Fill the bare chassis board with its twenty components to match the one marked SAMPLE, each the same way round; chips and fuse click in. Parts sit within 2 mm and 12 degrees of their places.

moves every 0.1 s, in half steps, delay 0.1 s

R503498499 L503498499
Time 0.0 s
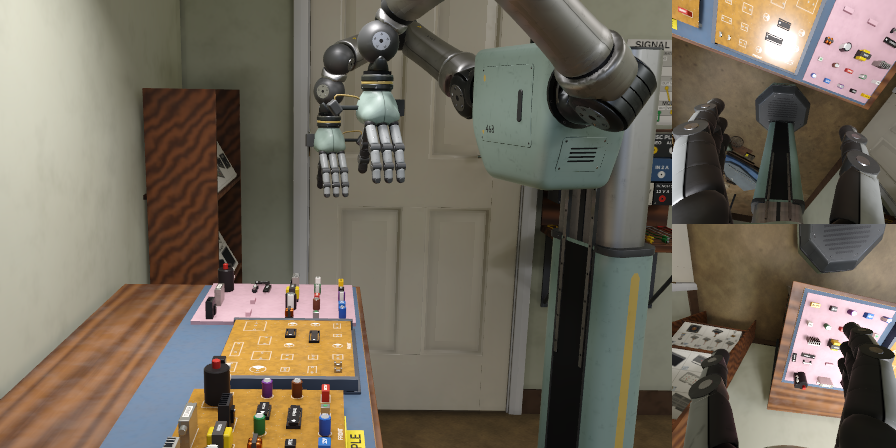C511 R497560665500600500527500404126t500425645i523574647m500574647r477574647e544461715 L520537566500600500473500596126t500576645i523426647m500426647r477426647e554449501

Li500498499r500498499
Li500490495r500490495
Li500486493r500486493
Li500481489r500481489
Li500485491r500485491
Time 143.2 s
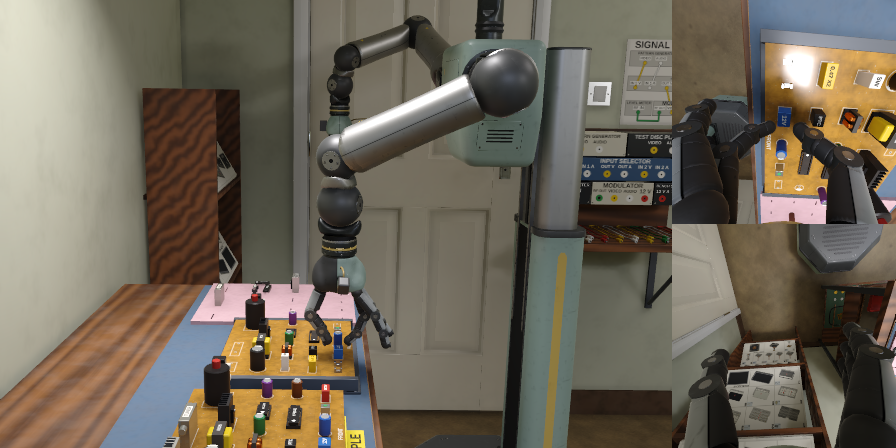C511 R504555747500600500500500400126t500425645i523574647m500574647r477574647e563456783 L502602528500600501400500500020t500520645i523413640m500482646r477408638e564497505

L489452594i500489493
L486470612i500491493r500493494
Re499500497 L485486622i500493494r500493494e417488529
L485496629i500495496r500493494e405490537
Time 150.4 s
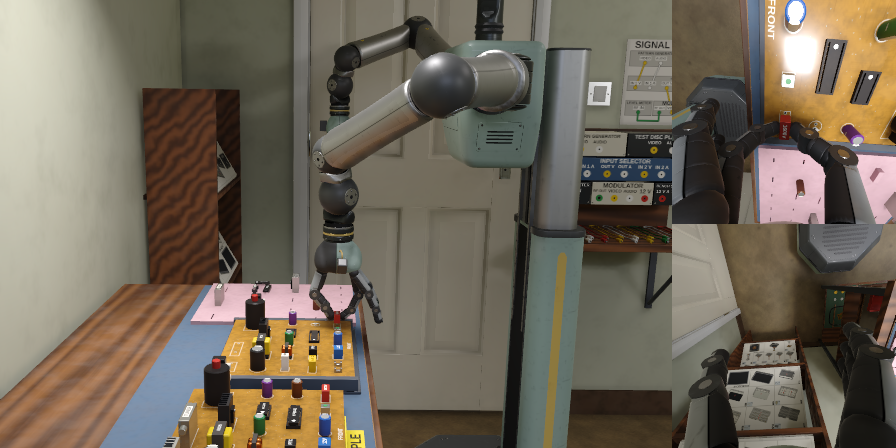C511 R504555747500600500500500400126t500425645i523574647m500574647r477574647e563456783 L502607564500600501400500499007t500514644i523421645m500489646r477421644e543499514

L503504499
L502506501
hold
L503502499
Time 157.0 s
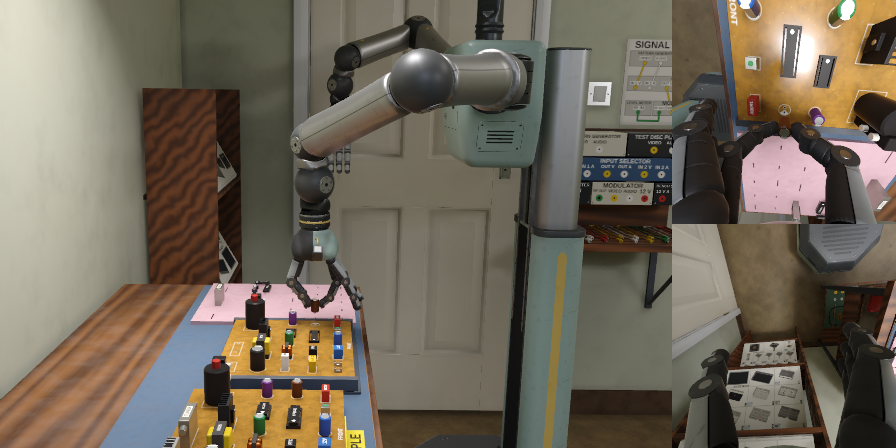C511 R504555747500600500500500400126t500425645i523574647m500574647r477574647e563456783 L491604566501600501400501499010t500516644i523419644m500488646r477413641e535497518

L501514498
hold
hold
hold
hold
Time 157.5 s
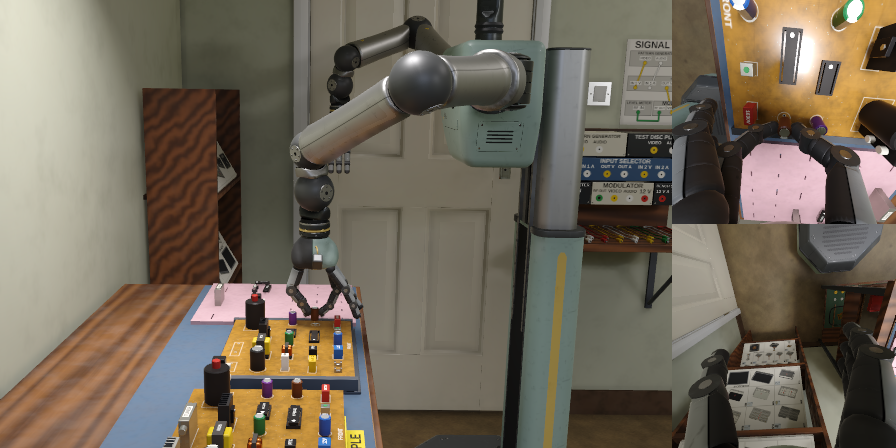C511 R504555747500600500500500400126t500425645i523574647m500574647r477574647e563456783 L491606566501600501400501499010t500516644i523419644m500488646r477413641e535497518

hold
hold
L502498501
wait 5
L504500501
L506500500
L504502500
L503504499
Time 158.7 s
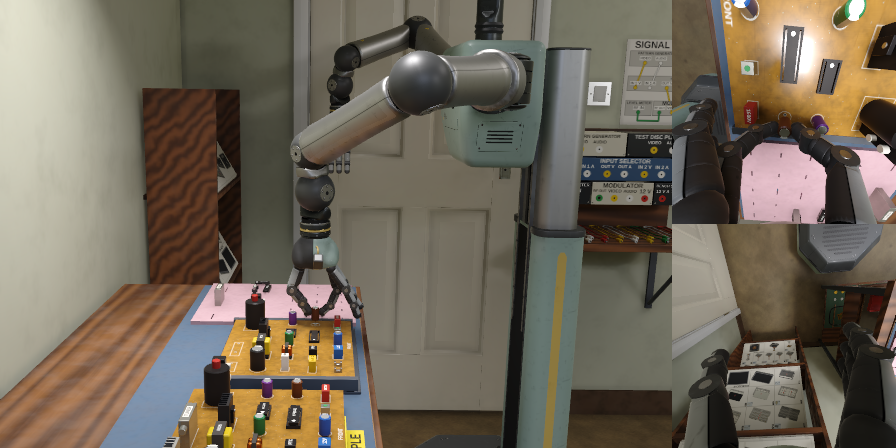C511 R504555747500600500500500400126t500425645i523574647m500574647r477574647e563456783 L492606566501600501400501499010t500516644i523419644m500488646r477413641e535498518

L502506501
L502506501
L502504501
L503504499
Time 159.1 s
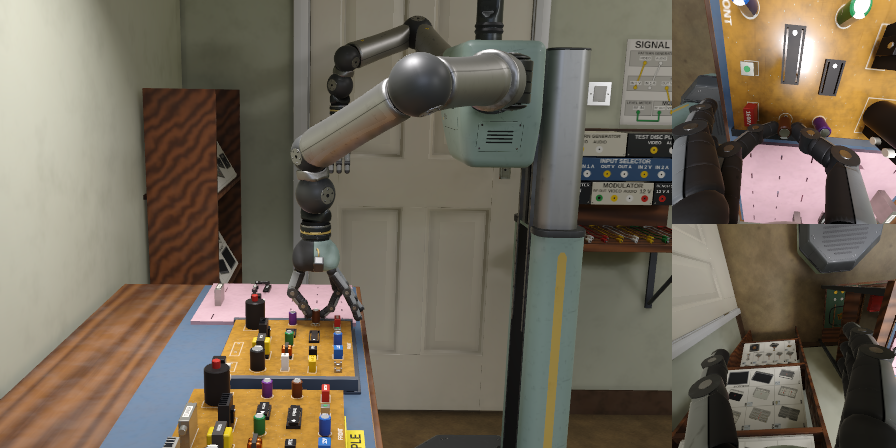C511 R504555747500600500500500400126t500425645i523574647m500574647r477574647e563456783 L492607566501600501400501499010t500516644i523419644m500488646r477413641e534498519

hold
hold
L502500501
L502496501
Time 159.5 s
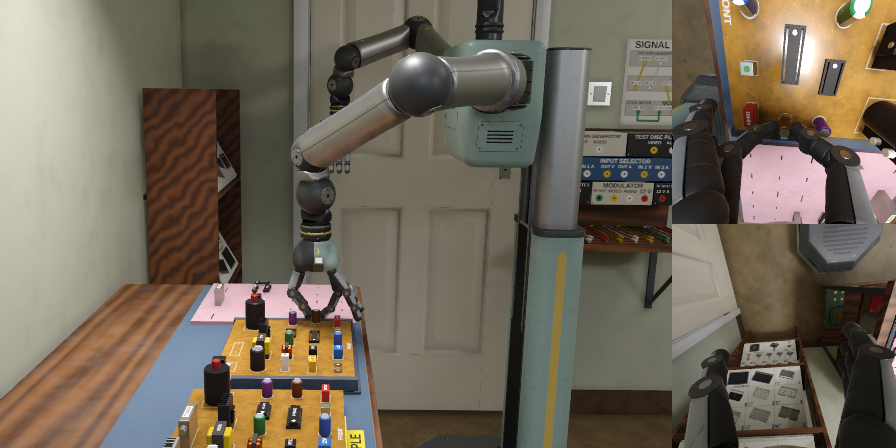C511 R504555747500600500500500400126t500425645i523574647m500574647r477574647e563456783 L492607566501600501400501499010t500516644i523419644m500488646r477413641e534498519

L502494501
hold
hold
hold
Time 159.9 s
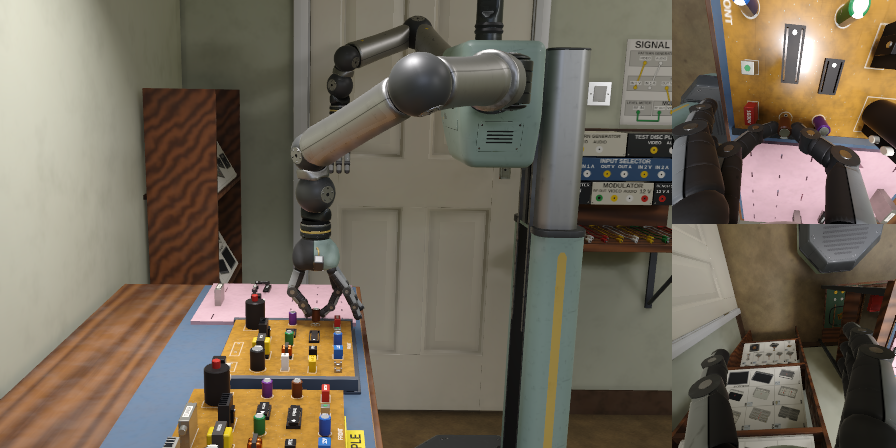C511 R504555747500600500500500400126t500425645i523574647m500574647r477574647e563456783 L492606566501600501400501499010t500516644i523419644m500488646r477413641e534498518

hold
L503498499
hold
hold
L502498501
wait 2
L501498498
L500500496
hold
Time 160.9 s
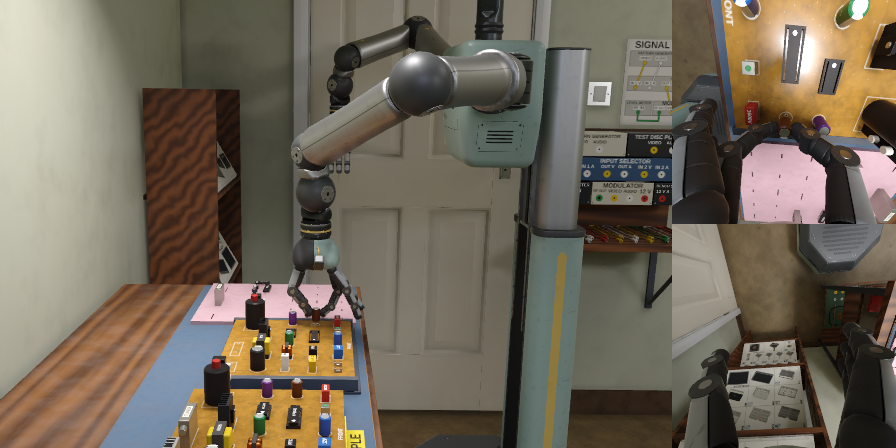C511 R504555747500600500500500400126t500425645i523574647m500574647r477574647e563456783 L492606566501600501400501499010t500516644i523419644m500488646r477413641e535498518

L503502499
L503502499
L503504499
hold
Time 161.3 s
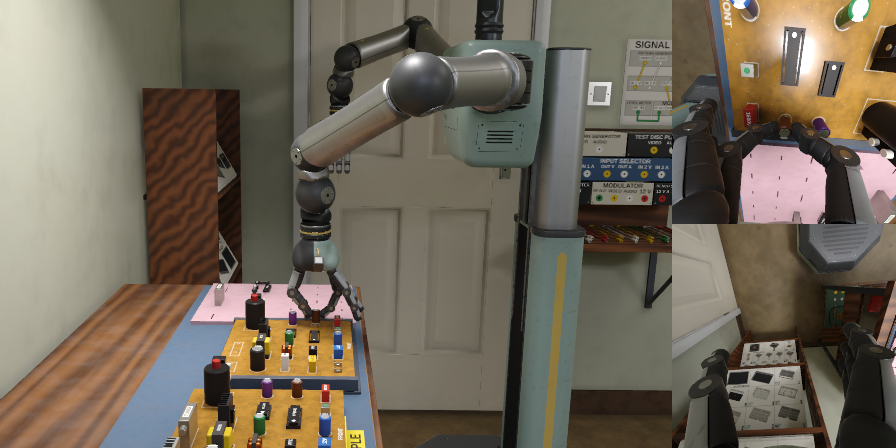C511 R504555747500600500500500400126t500425645i523574647m500574647r477574647e563456783 L492607565501600501400501499010t500516644i523419644m500488646r477413641e535498518

L502502501
hold
hold
hold
hold
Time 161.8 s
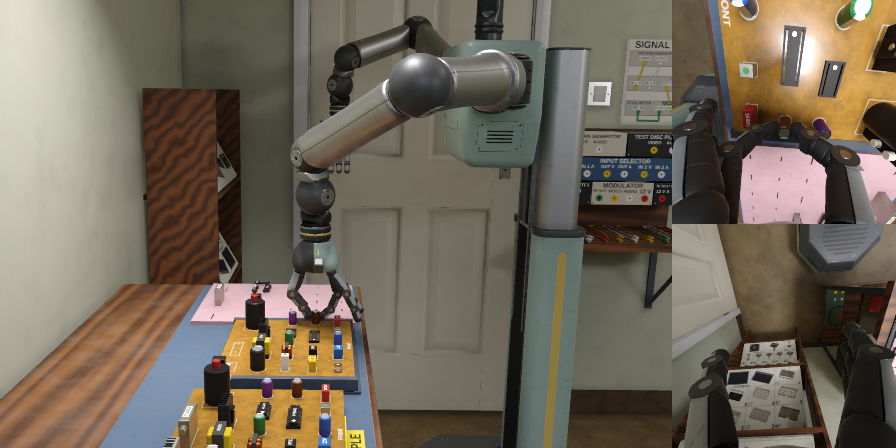C511 R504555747500600500500500400126t500425645i523574647m500574647r477574647e563456783 L492608566501600501400501499010t500516644i523419644m500488646r477413641e535498518

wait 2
L502500501t500494498m500509497
L503502499t500501500m500501500r500499500
L503502499m500499500
hold
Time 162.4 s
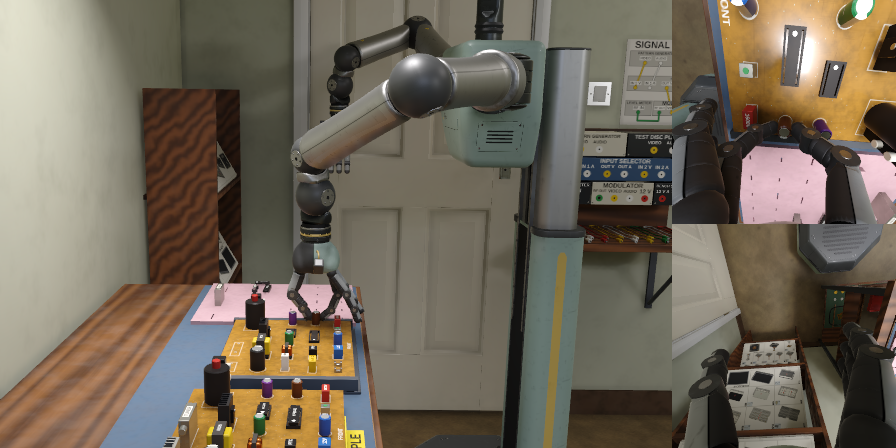C511 R504555747500600500500500400126t500425645i523574647m500574647r477574647e563456783 L492608565501600501400501499013t500517644i523419644m500486646r477413641e535499519

L500498500t500501500
L500496500m500499500r500501501
L502490501t500504500m500497500r500500501
L501478503
